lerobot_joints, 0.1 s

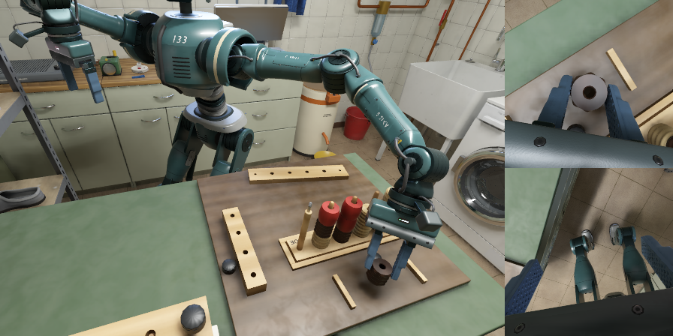R joints 115 10 -89 85 -66 97 -103, 416 21 268, 0 0 -100, 0 -100 0, 110. L joints 23 100 -52 50 -43 56 -50, 315 787 90, 45 7 -89, 16 -99 0, 37. Torso joints 378. Base. Camera 706 734 544, -66 -44 -61, -58 81 4
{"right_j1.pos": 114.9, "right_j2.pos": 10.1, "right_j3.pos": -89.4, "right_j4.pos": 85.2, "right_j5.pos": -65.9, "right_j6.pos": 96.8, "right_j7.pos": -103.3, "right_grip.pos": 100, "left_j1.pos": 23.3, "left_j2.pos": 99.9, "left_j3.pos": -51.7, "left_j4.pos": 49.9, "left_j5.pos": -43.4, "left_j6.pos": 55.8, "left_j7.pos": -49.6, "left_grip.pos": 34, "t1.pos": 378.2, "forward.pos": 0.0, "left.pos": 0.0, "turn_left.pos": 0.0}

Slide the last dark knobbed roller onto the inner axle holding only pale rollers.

{"right_j1.pos": 114.9, "right_j2.pos": 10.1, "right_j3.pos": -89.4, "right_j4.pos": 85.3, "right_j5.pos": -65.9, "right_j6.pos": 96.7, "right_j7.pos": -103.3, "right_grip.pos": 100, "left_j1.pos": 26.1, "left_j2.pos": 109.9, "left_j3.pos": -58.8, "left_j4.pos": 59.3, "left_j5.pos": -36.5, "left_j6.pos": 55.1, "left_j7.pos": -49.7, "left_grip.pos": 0, "t1.pos": 378.1, "forward.pos": -0.1, "left.pos": 0.0, "turn_left.pos": 0.0}
